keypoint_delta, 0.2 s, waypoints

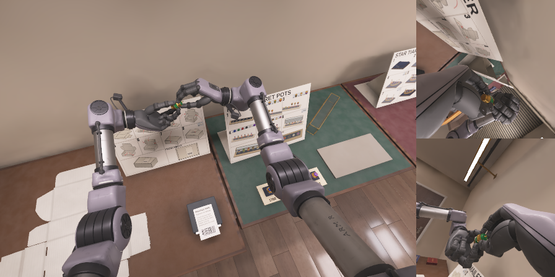R -89 500 427, -90 38 -22, -41 -89 17, 11, tips 14 34 124, 22 61 125, 5 59 125, -12 43 56, -28 40 51. L -116 510 422, 89 -38 25, -34 -92 -18, 15, tips 15 -32 124, 22 -62 125, 5 -62 124, -11 -40 61, -27 -37 56. Base. Head -17 60. Camera 877, 0 87 50, 100 0 0

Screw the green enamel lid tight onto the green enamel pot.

R500498499495491502504512502t503517494i499491497m500493497r500500500l500500500 L499500500506514501494486499t502484495i499508498m500505498r500499497l500500498 B500500500
